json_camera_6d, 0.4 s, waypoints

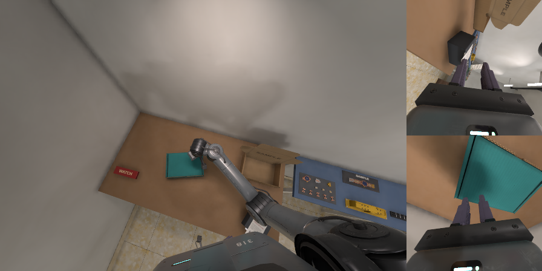R -45 122 840, -12 32 94, -82 51 -27, 24. L 137 528 695, 85 -36 39, 13 -58 -81, 34. Base. Camera 969, 0 -36 -93
{"right": {"position": [-0.045, 0.122, 0.840], "rotation": [0.563, 0.801, -0.203, -0.818, 0.506, -0.273], "gripper": 0.024}, "left": {"position": [0.137, 0.528, 0.695], "rotation": [-0.519, -0.732, 0.442, 0.130, -0.578, -0.805], "gripper": 0.034}, "base": [0.000, 0.000, 0.000]}

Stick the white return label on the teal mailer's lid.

{"right": {"position": [-0.069, 0.104, 0.839], "rotation": [0.722, 0.652, -0.230, -0.691, 0.670, -0.271], "gripper": 0.024}, "left": {"position": [0.194, 0.574, 0.723], "rotation": [-0.375, -0.855, 0.360, 0.015, -0.393, -0.919], "gripper": 0.034}, "base": [0.000, 0.000, 0.000]}
